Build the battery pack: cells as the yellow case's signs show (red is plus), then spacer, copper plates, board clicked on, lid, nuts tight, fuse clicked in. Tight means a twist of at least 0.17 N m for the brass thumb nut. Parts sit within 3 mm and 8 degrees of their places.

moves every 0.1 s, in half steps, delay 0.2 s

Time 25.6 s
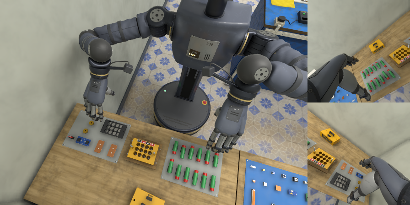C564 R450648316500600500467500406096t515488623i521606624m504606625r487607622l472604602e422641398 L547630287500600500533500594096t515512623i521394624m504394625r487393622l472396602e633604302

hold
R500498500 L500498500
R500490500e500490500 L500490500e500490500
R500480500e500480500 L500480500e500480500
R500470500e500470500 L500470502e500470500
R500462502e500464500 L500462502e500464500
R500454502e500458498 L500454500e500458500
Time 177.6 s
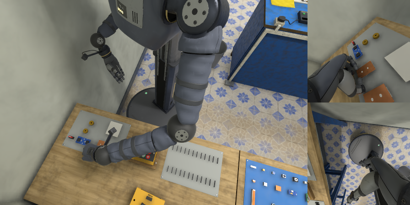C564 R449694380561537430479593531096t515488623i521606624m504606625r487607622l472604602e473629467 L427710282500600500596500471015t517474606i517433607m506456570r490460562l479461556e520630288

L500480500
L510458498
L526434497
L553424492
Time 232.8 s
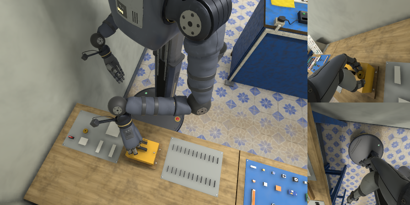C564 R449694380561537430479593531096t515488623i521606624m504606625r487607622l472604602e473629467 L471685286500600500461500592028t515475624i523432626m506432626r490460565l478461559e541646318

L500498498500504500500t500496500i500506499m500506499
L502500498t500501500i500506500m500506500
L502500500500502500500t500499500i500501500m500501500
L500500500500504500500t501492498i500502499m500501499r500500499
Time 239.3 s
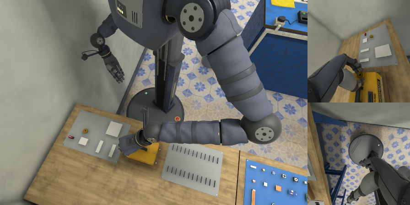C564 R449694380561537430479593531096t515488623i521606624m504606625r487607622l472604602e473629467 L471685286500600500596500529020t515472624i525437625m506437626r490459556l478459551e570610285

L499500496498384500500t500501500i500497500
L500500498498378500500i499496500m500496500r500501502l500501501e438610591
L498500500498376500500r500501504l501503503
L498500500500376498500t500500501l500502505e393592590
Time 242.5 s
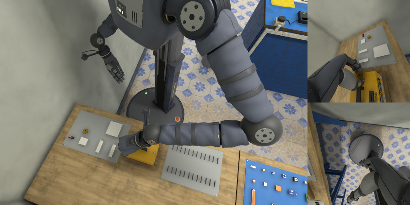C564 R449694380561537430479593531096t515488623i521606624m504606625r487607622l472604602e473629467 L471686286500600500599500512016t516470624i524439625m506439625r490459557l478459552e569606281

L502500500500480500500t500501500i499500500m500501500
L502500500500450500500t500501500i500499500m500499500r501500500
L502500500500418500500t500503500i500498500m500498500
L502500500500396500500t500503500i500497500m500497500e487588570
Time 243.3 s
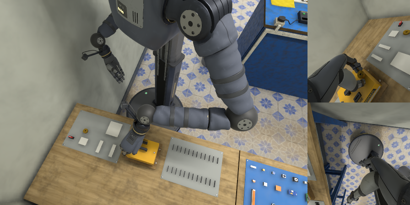C564 R449694380561537430479593531096t515488623i521606624m504606625r487607622l472604602e473629467 L472686285500600501545499589029t515475624i523431626m506433625r491460559l479460553e564630301

L496498501500378498500l500500502
L496498503500408498500t500499500r500500502l500500502e405546557
L497500505500456498500i500501500r500500502
Ll501500502
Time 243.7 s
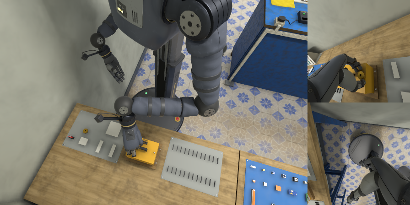C564 R448694380561537430479593531096t515488623i521606624m504606625r487607622l472604602e473629467 L472685285500600500465500594030t515476624i524431626m506431625r490460564l478461557e543645318

Lr500499502
Li500502500
L498498500500502500500t500495500i500507500m500504501
hold
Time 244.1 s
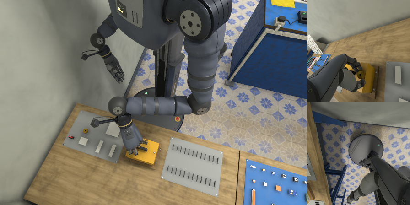C564 R449694380561537430479593531096t515488623i521606624m504606625r487607622l472604602e473629467 L472686286500600500461500592028t515475624i524432626m506431625r490460566l479461559e541646318

L498500498500504500500t500495500i500507499m500505500
Lt500501500i500503500m500506500
L502500498500504500500m500506500
Lm500506500
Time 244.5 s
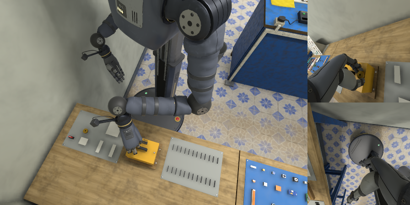C564 R449694380561537430479593531096t515488623i521606624m504606625r487607622l472604602e473629467 L471685285500600500462500593019t515472625i524438626m506437626r490459566l479461559e542645318

L500500500500506500500t500495499i500504499m500501499
L498500502500510500500t501488497i499506498m500502498r500500498l500500499
L500500502500540500500t501483496i499507498m500505497r500500497l500500497
L500500500500582502500t501484496i498508497m500506497r500500497
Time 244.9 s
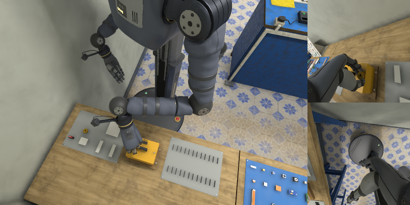C564 R449694380561537430479593531096t515488623i521606624m504606625r487607622l472604602e473629467 L471685285500600500467500594017t515472624i524440626m506439625r490459566l479461559e543645317

L502500498500610502500m500507497r500500497l501499497e605432421
L502500500500620500500r500500497
L500500500500622500500r500500497l501499498
L500500500502622500500i499509497r500500497l500500498
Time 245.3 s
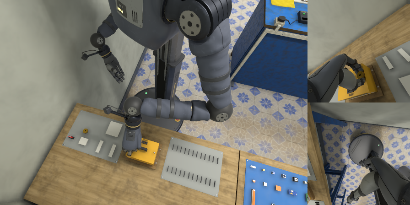C564 R449694380561537430479593531096t515488623i521606624m504606625r487607622l472604602e473629467 L471686285501600499547500588016t516471624i524439626m506440625r490459561l479460555e561633303

L502500502502614502500e538390411
L502500502502604502500t499485496r500499497l500500498
L502500500502590502500
L502500498500556502500
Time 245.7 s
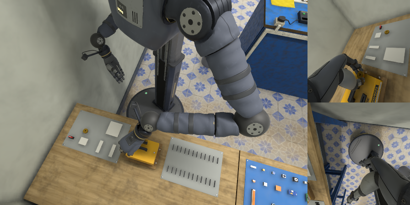C564 R449694380561537430479593531096t515488623i521606624m504606625r487607622l472604602e473629467 L471686286501600500596499528015t516470624i524440626m506440625r490459558l479460553e570612285

Lt500486496r499499499l500499499
hold
hold
L502500500502492500500t500490497i498507498m500505498r500499499
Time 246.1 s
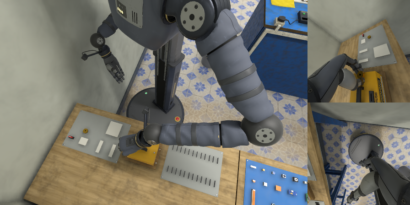C564 R449694380561537430479593531096t515488623i521606624m504606625r487607622l472604602e473629467 L471686286500600500599500512016t515470624i524440626m506439625r490458557l478459552e569606281

L502500500502480498500t500496499i499502499m500502499r500500499
L502500502500450498500t500501500i500499500m500499500r500501500
L502500500500418500500t500502500i500498500m500498500
L500500500498394500500t500503500i500497500m500498500
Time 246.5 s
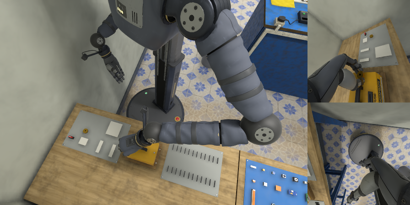C564 R448694380561537430479593531096t515488623i521606624m504606625r487607622l472604602e473629467 L471686286501600500596499529018t515471624i524438626m506438626r490458556l478459551e570610284

L500500498498382500500t500504500i500496500m500497500e463606584
L498500498498378500500i500494499m500495499r500501502l500501504
L498500498500378498500i499496500m500496500r500501506l500501503
L498500500500376498500i499498500r500500505l501501506e395590589
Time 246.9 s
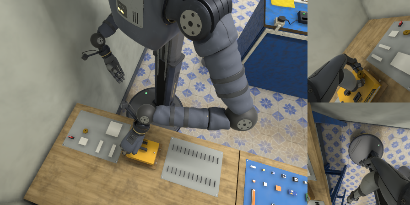C564 R449694380561537430479593531096t515488623i521606624m504606625r487607622l472604602e473629467 L472686285499600500545500589026t515475624i524433626m506434625r490459557l478459552e564630301

L498498502500376498500r500500503l501501504
L499498504500408498500r500500502l501501504
L499500504500456498500r500500502l500500502
Lr500500502
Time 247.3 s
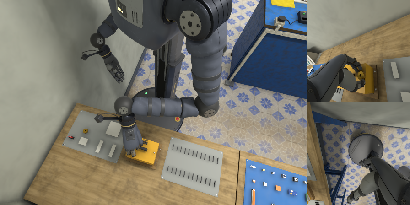C564 R448694380562537430479593531096t515488623i521606624m504606625r487607622l472604602e473629467 L472686286500600501462499593029t515475624i524431626m506431626r490460563l479461559e543645318

Lr500500502
Lt500499500i500502500m500502500r500500502
Lt500495500i500506500m500506500
L498500500500502500500i500506500
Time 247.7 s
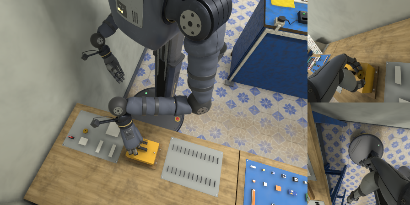C564 R449694380561537430479593531096t515488623i521606624m504606625r487607622l472604602e473629467 L472686285500600500461500592029t515475624i524431626m506432626r490460566l478461559e542646319

L498500498500504500500t500495500i500506500m500506500
Lt500501500i500506500m500506500
L502500498500504500500i500506500m500506500
L500500500t501495499i500502499m500502499
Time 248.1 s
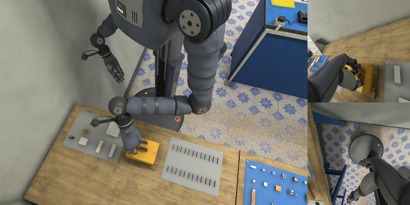C564 R449694380561537430479593531096t515488623i521606624m504606625r487607622l472604602e473629467 L471686285500600500462500593019t514473625i524439626m506439626r490460566l478461559e542645318

L498500502500506500500t501488497i499503498m500502497r500500498l500500499
L498500502500510500500t502483496i499505498m500504497r500500497l501500497
L500500500500538500500t502484496i499507498m499507497r500500497e539482472
L500500498500582500500r500500497l501499497
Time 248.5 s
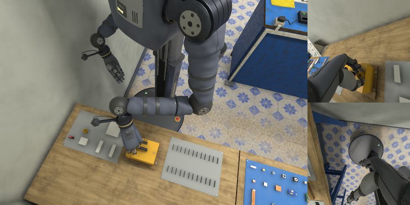C564 R449694380561537430479593531096t515488623i521606624m504606625r487607622l472604602e473629467 L471686285500600500467500594017t515471624i524439626m507439625r490460564l479461558e543645318

L502500498500612500500t501486496r500500497
L502500498500620502500r500500497l500500498e603412409
L500500500502622502500r500500497l500500498
L500500500502622500500
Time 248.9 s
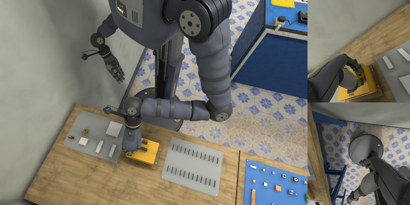C564 R449694380561537430479593531096t515488623i521606624m504606625r487607622l472604602e472629467 L471686285500600500537500593016t516471624i524440626m506441625r490460561l479460555e561633303

L500500500500614502500t499486496i498508497r500499497l500499498
L502500502502604502500
L502500500502590502500
L502500498500554502500r500499499l500499499
